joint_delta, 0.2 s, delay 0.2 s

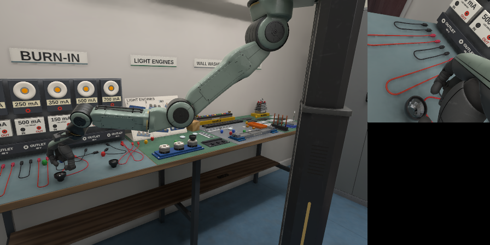R joints -33 42 53 -22 -63 37, 747 372 848, 3 0 -100, 100 2 3, 27, tips 22 24 129, 22 89 130, 8 52 90, -13 48 79. Torso joints 645. Base. Camera -24 826 1233, 44 -86 -24, -89 -46 2

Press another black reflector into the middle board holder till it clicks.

R492513445480538534501t500500500m500500500r500500499 B500500500
